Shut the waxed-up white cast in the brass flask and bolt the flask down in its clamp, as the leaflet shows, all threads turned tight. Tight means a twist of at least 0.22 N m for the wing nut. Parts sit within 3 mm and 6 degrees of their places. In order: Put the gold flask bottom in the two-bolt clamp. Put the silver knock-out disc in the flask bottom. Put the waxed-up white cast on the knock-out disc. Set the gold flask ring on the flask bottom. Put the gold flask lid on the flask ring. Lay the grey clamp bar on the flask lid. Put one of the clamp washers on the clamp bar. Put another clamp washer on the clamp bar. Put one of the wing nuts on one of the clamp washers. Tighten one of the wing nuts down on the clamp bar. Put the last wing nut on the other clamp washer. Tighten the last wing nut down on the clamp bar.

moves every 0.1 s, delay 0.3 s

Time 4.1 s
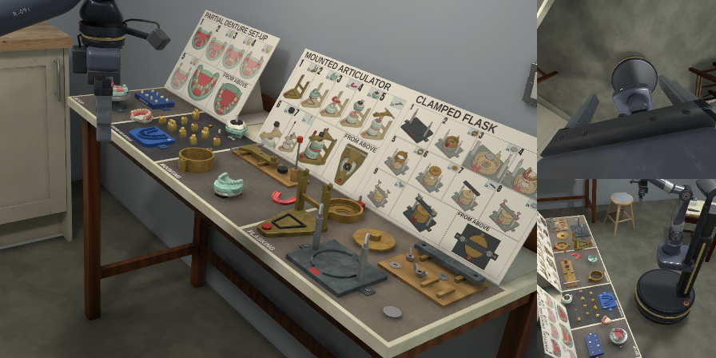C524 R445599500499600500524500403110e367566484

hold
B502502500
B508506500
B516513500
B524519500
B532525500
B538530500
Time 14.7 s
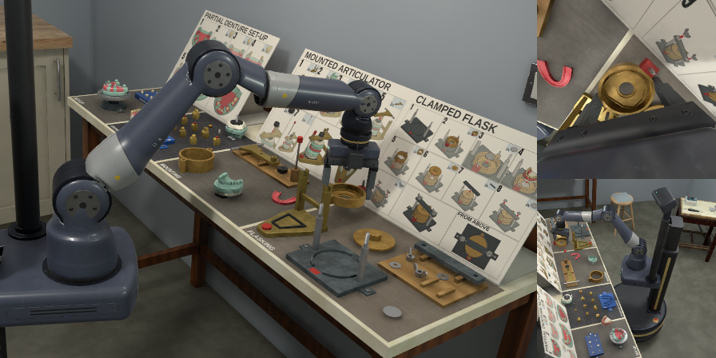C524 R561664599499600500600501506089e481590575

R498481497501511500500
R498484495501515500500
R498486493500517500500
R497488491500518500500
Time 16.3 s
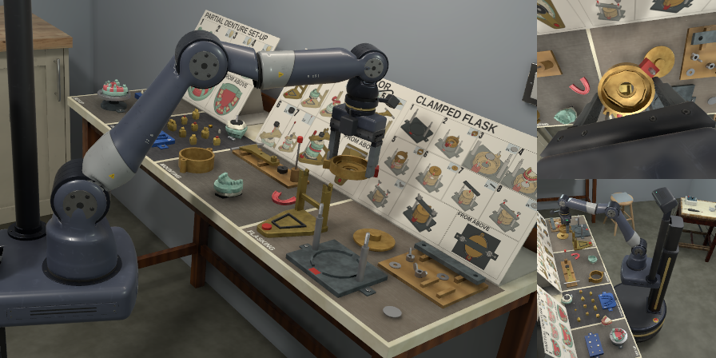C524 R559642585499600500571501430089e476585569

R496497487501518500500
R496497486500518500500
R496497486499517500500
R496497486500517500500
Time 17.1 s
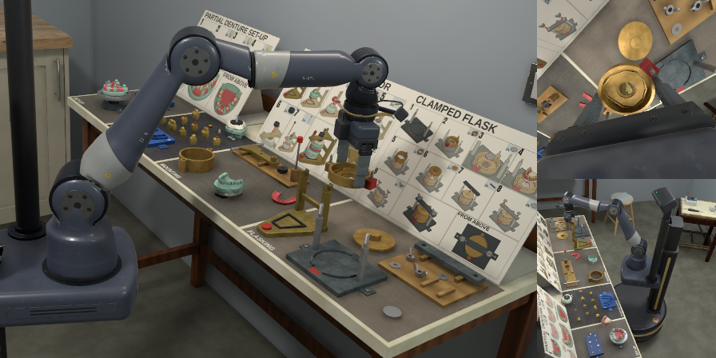C524 R557642573499600501525501403089e474582564

R496497486500518499500
R496497486500518500500
R496498487500517500500
R496497487500517500500
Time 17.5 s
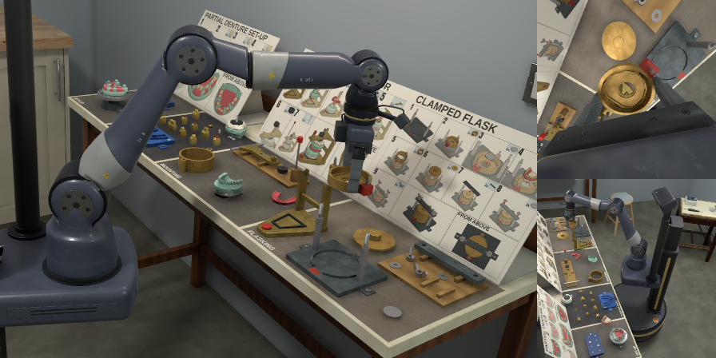C524 R556641567500600501495501400089e472581561

R496496486500518500500
R496497486500518500500
R496497487500517500500
R496497487500517500500
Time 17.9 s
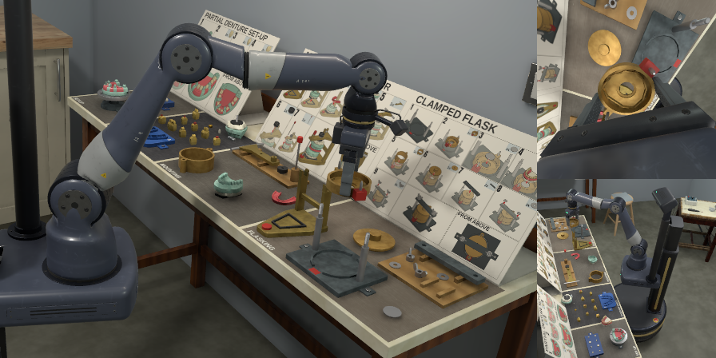C524 R555641562500600501471501404089e471580559

R496497487500518500500
R496497486500518500500
R496497486500517500500
R496498487500517500500
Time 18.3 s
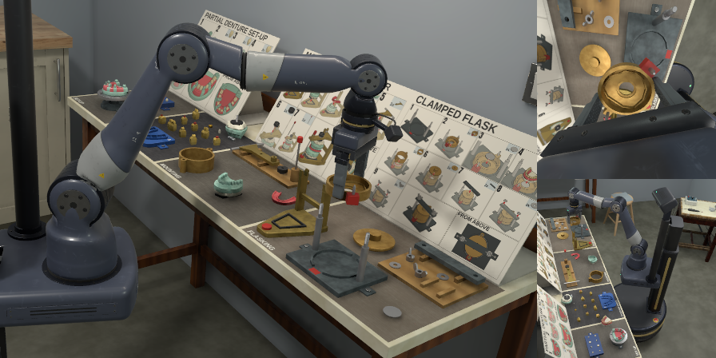C524 R554641555500600501444501417089e470580556

R497498487500518500500
R497498486500518500500
R496499487500517500500
R496500487500517500500
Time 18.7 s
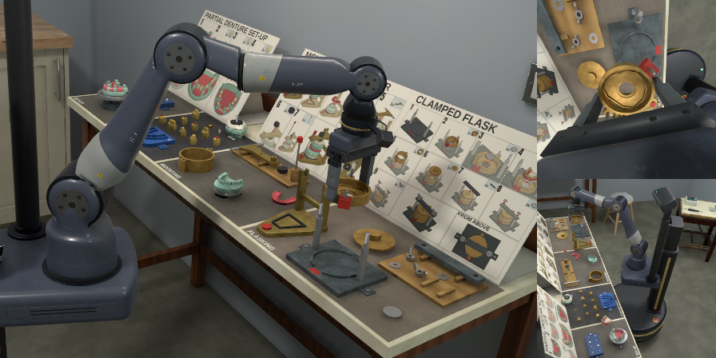C524 R553641550499600501426500433089e469579555

R496500487500518500500
R496502488500518500500
R496504489500517500500
R497505489500517500500
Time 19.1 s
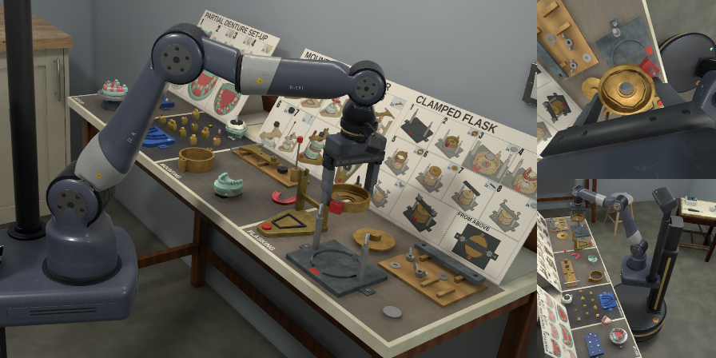C524 R553641544499600501411500455089e469579553

R498507491500516500500
R497511493500514500500
R498519495500508500500
R499528497
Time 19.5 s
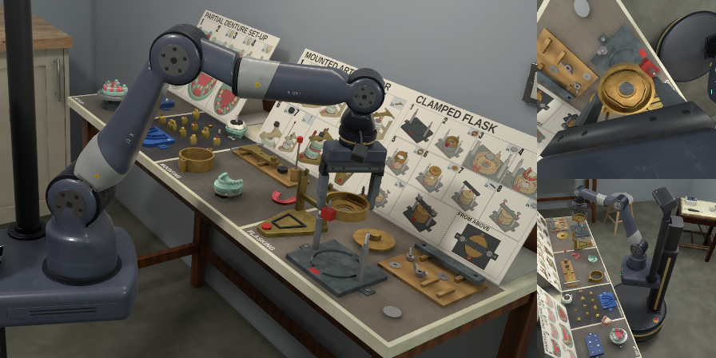C524 R552644539499600501402500481089e469579551

R499537499
R499540500
R499531500
R499519500
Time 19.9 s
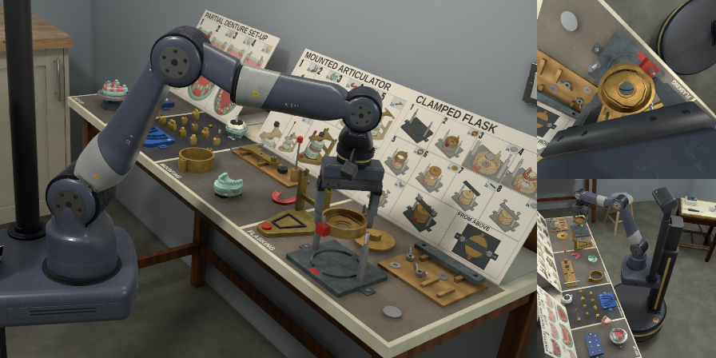C524 R552653537499600501400499494089e470580550

R499508500
hold
hold
hold
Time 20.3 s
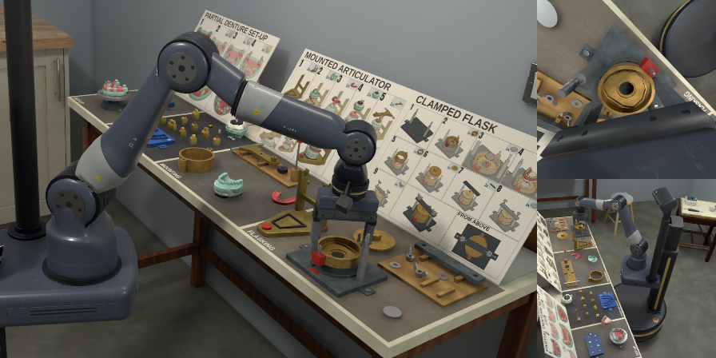C524 R552668537499600501400499494089e473582549

hold
R499498501
R499499503
R499501502
R499504501
R499505500500500501500
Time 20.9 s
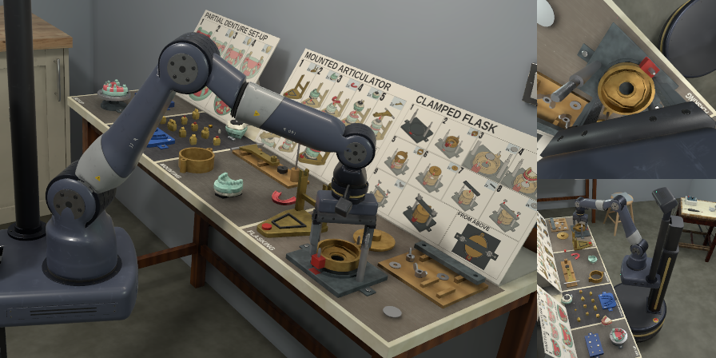C524 R551669537499600501400499494089e473582549

R499505500
hold
hold
hold
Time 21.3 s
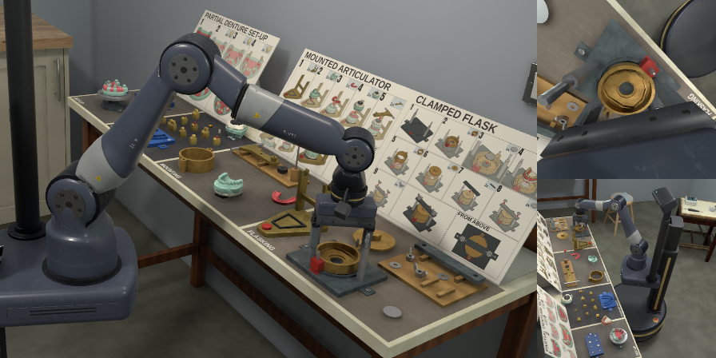C524 R551671538499600501400499494089e474583549

hold
hold
R498499500
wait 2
R499499500
hold
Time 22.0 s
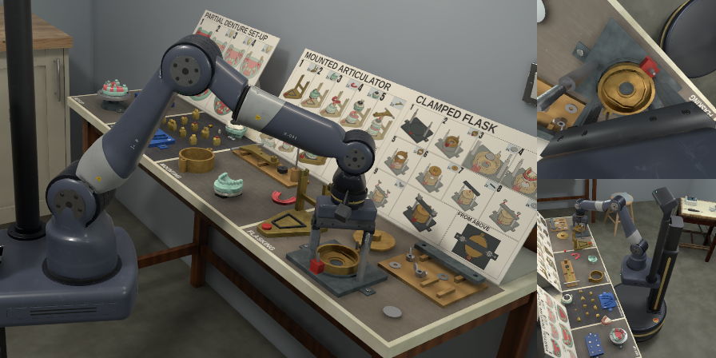C524 R551672538499600501400499494089e474583549

hold
R499500500500500500512
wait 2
R499500500
R499496500
R499490500
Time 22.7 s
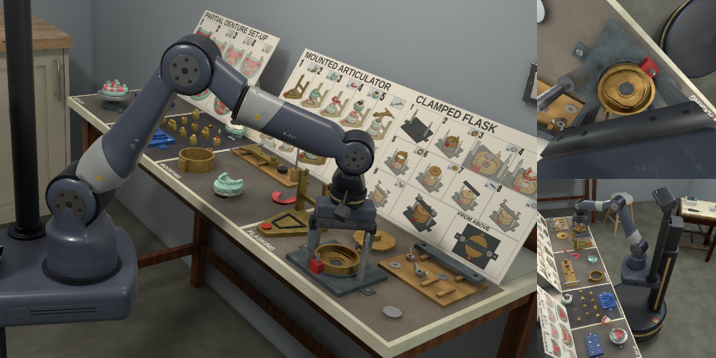C524 R551672538499600501400499494101e474583549

R499480500
R499469500
R500459497
R503454493
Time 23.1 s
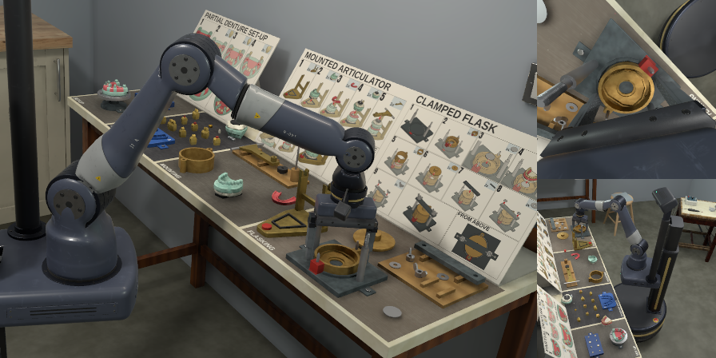C524 R551669538499600501400499494101e473582550

R508456485
R514465474
R520479464500500500460
R523492458500500500460
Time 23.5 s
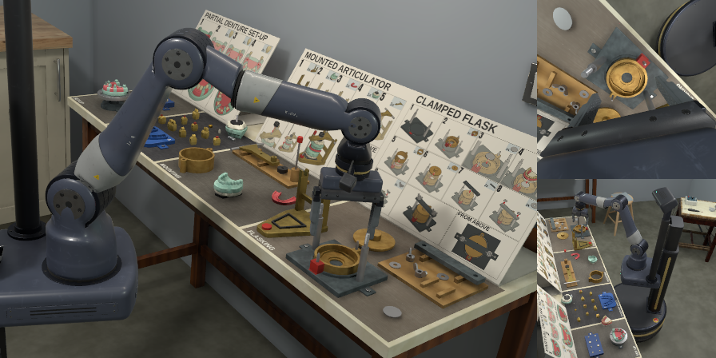C524 R552654536499600501400499494101e471580549

R524503456499500500460
R524511457499500500460
R522520462500500500463
R519531467
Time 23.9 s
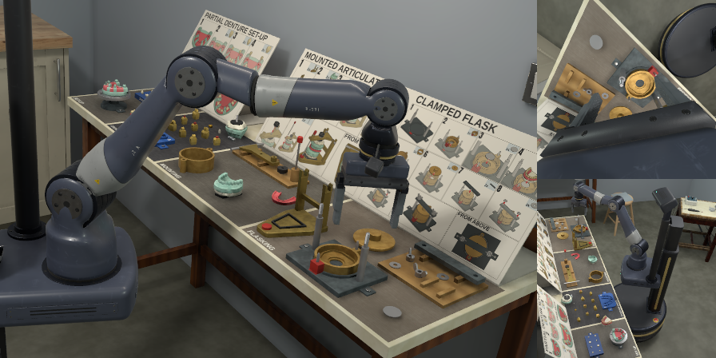C524 R561644523499600501400499494092e480588543

R514538475
R508540485
R503534493
R501524498
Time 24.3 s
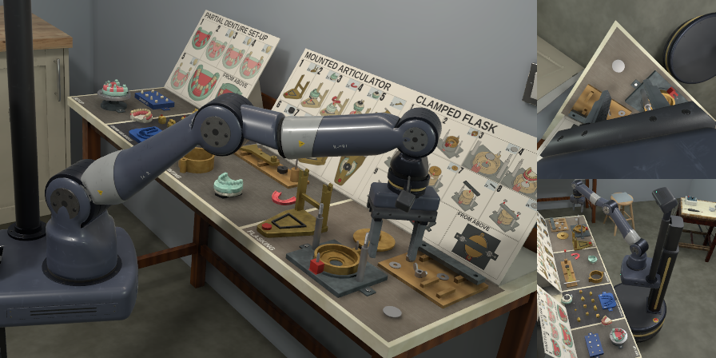C524 R571652506499600501400499494056e493607533

R500513500
hold
hold
hold
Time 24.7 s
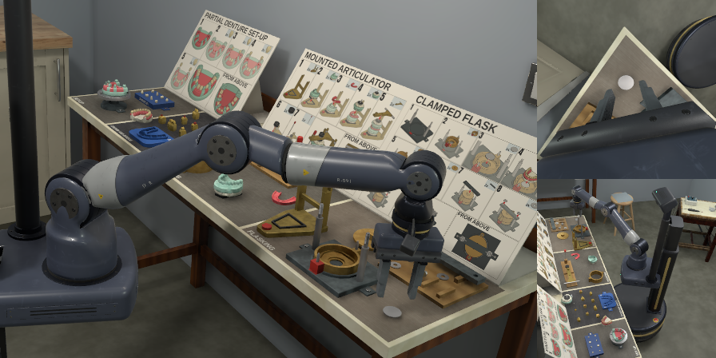C524 R574667502499600501400499494046e495611531

R499499500
R499500500
R499503501
R499505502
R500506502499500500500
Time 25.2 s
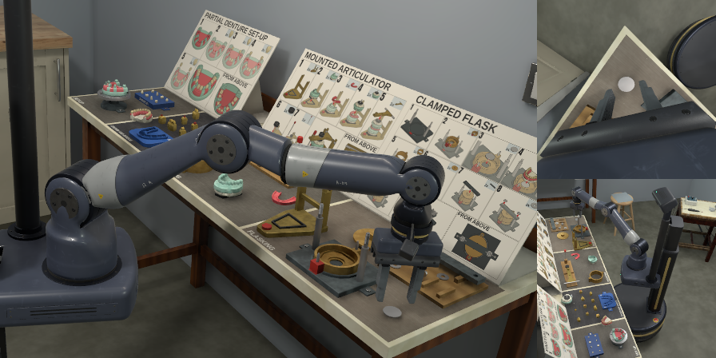C524 R574669502499600501400499494046e495611531

R500506501
R499506501
R499506500
R499507500
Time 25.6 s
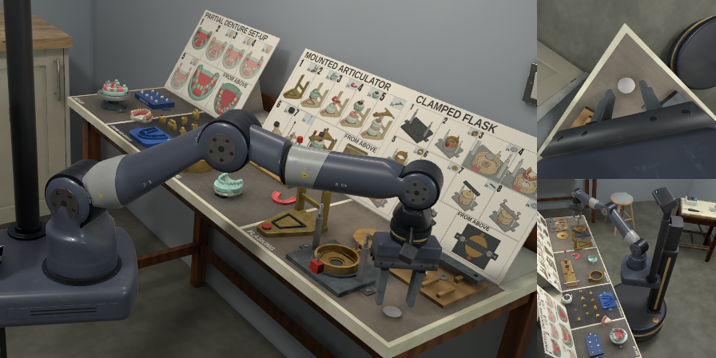C524 R574671503499600500400499494046e495611531

R499507500
R499505500
R499504500
hold
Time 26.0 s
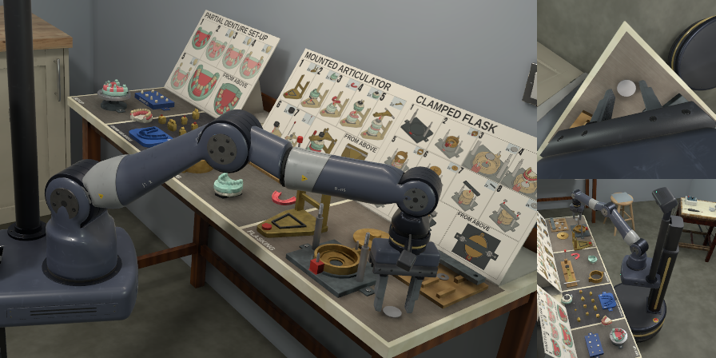C524 R574674503499600500400499494046e495611531

hold
R499499500500500500460
R499499500500500500460
R499499500500500500460
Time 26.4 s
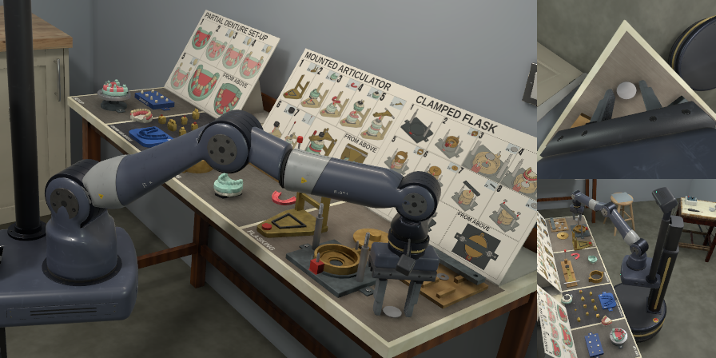C524 R574676503499600500400499494046e496611531

R499498500500500500467
hold
R499496501
R499494501
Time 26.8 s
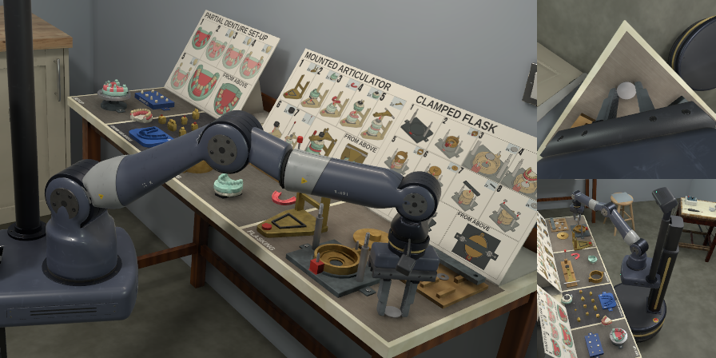C524 R574676503498600500400498494032e496611531

R499492500
R499492500
R499492500
R499491500
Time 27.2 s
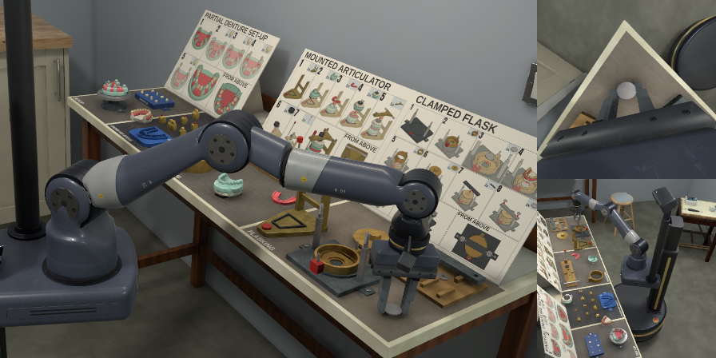C524 R574674503498600500400498494032e496611531

R499491500
R499492500
R499493500
R499493500
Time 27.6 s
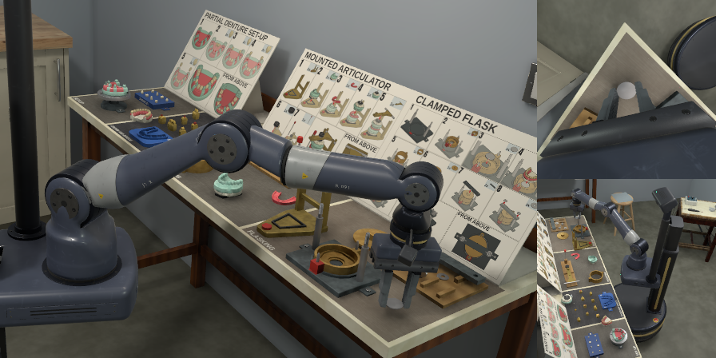C524 R574671503499600500400499494032e495611531

hold
hold
hold
R499492501
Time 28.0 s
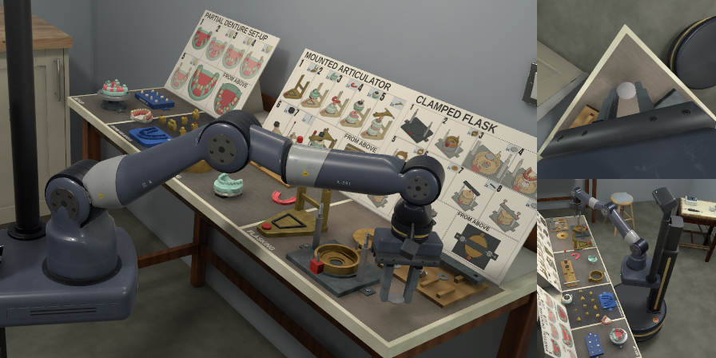C524 R574668503499600500400499494032e495611531

R498483501
R498472502
R496463504500499500500
R491459512500497500500
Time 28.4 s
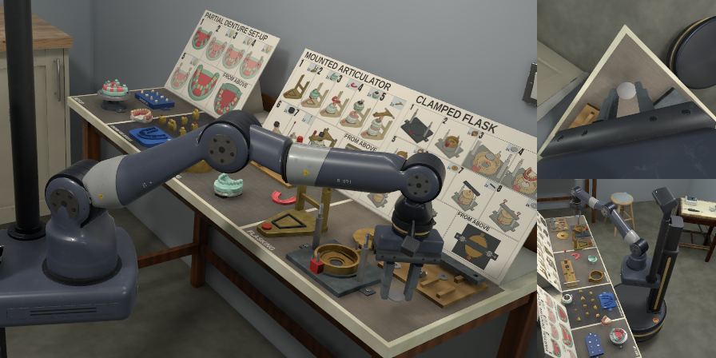C524 R574666503498600500400498494032e496611531

R487459520500497500500
R481467530501497500500
R477479537501496500500
R474488541500496500500
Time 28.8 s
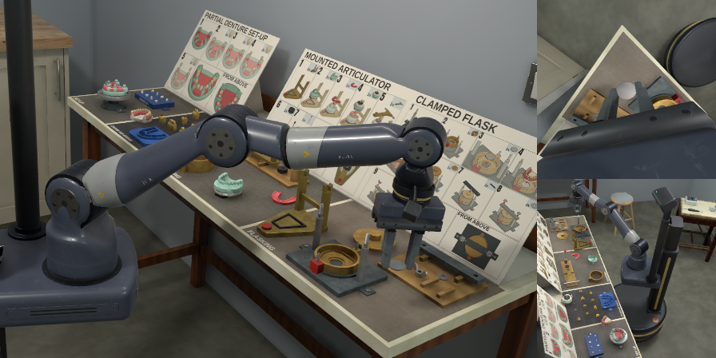C524 R572651506499600500400499491032e495609532

R474496543500496500500
R475507541500496500500
R477518536501496500500
R483530527501497500500
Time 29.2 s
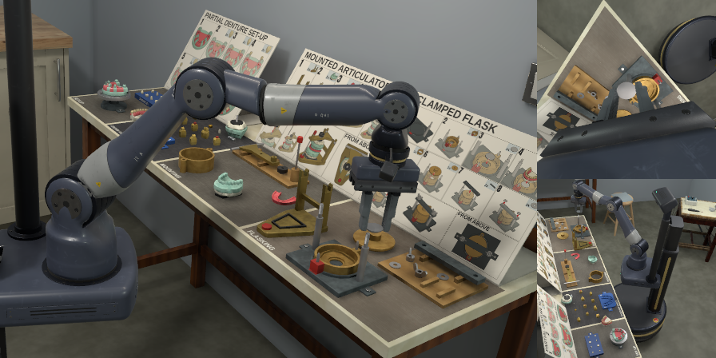C524 R561643522499600500401499486032e482591541

R489539518501498500500
R494543510
R498539503500499500500
R499530500
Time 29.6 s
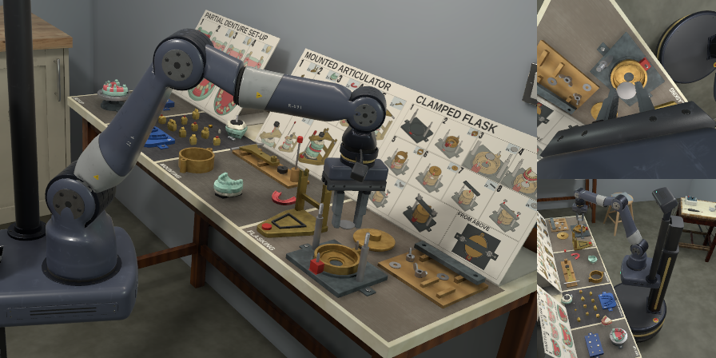C524 R552653536499600501402499481032e471581549

R499519500
R499508500
hold
hold
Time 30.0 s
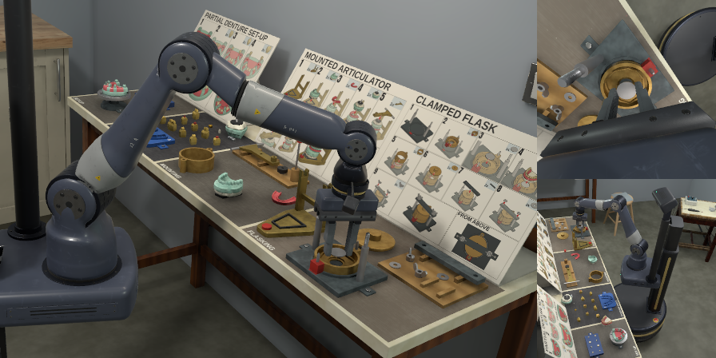C524 R551669537499600501402499480032e473582550

R500499500
R500500500
R500502500
R499503500
R499504500
R499503500
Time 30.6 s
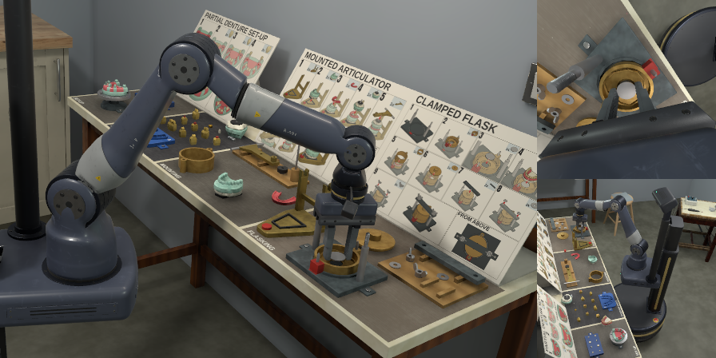C524 R551670538499600501402499480032e474583550

hold
R499500500
hold
hold
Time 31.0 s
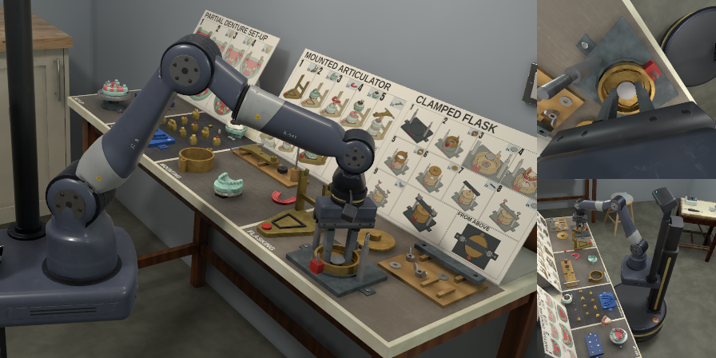C524 R551672538499600501402499480032e474583549

R500499499500501500510
R500499499500501500506
R499500500
hold
R499498500
R499492500
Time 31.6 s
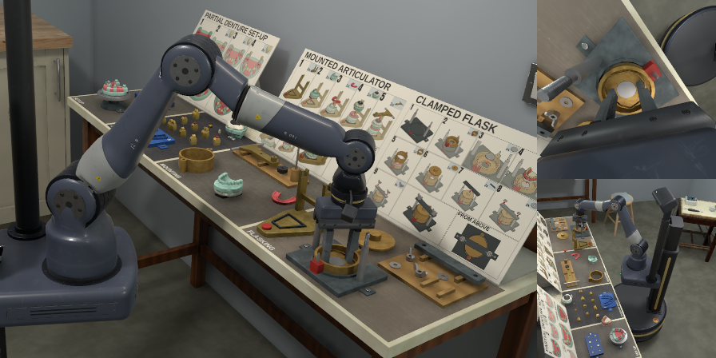C524 R551672537499600501402499481038e474583549

R499483500
R499470500
R498459502500499500500
R493453510500494500500
R487455520500489500500
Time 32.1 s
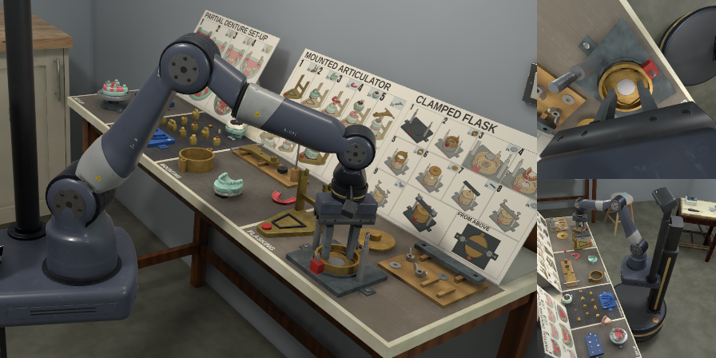C524 R551667537499600501402499481038e472581550

R480464530500485500500
R474476539500483500540
R471487544500483500500
R471493546500483500500
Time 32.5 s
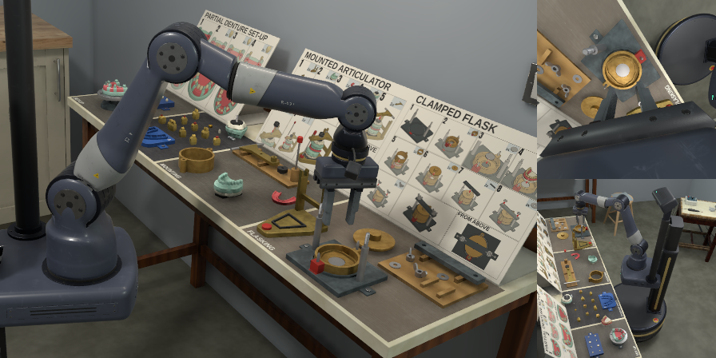C524 R547648543499600501405499469038e463576554

R471498546500483500500
R471501546501483500500
R471502545501484500500
R471502546500484500500
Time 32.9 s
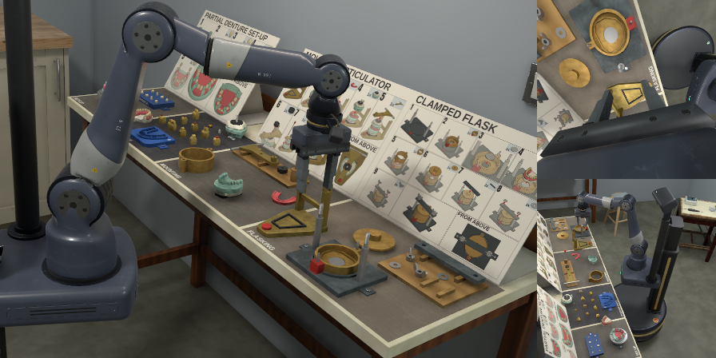C524 R536643559499600500414499449058e453571558

R470502547500483501500
R470502546501483501500
R471502545501484500500
R471502546501483500500
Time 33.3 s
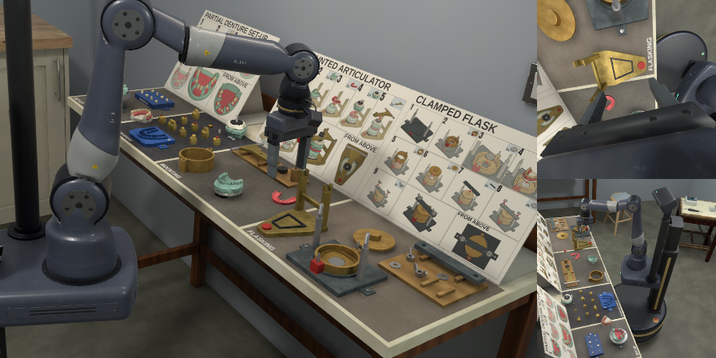C524 R522644579500600500430500429078e442568562

R471502546500483500500
R471502546500484500500
R472502546501484501500
R472502545501483501500
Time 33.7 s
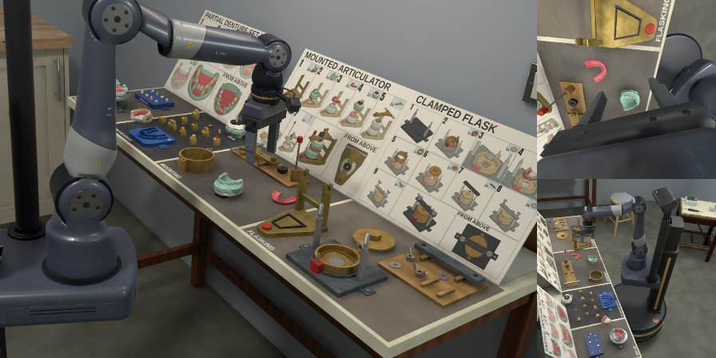C524 R509645599500600500450499413078e434567564

R471503546501483500500
R471503547501483500500
R472502546500483501500
R472502546500484501500
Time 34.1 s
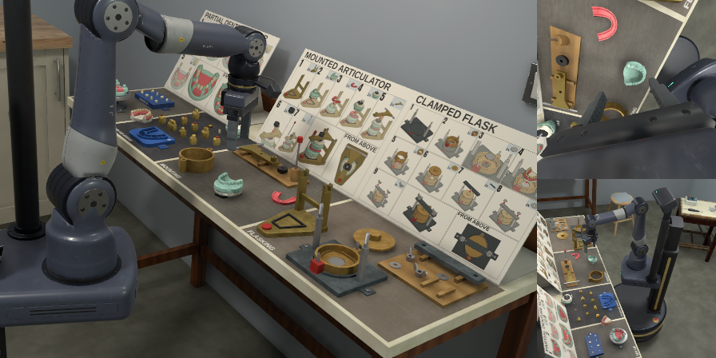C524 R493646620500600499477499403078e432567568

R471502546501484500500
R471502546501483500500
R471502546500483500500
R472502547500483501500
